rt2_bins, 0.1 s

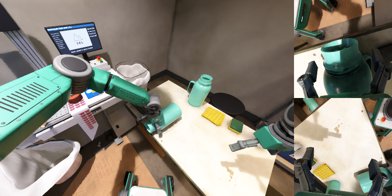R 280 -383 232, 0 0 -100, 0 100 0, 116. L 455 -7 59, 0 0 -100, 76 65 0, 116. Base. Head 5 45. Camera 124 -9 641, 70 7 -71, 9 -100 -1

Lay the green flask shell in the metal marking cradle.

0 128 128 128 128 128 128 0 128 128 125 128 128 128 0 128 128 128 128 128
